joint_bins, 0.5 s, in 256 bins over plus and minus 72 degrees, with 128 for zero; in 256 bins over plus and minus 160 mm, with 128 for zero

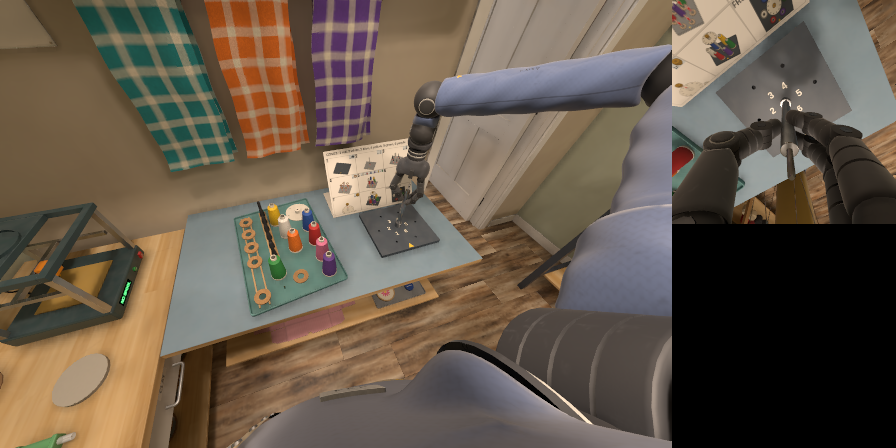R joints 118 61 -129 107 -73 8 -99, 692 -500 187, -1 0 -100, -63 -77 0, 4, tips 0 -13 176, 15 11 178, -15 15 178. Torso joints 778. Base. Camera 133 -34 763, 65 -21 -73, -31 -95 0

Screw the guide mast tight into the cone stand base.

123 130 136 127 124 126 220 0 128 128 128 128 128 128 128 128 128 129 128 128 128
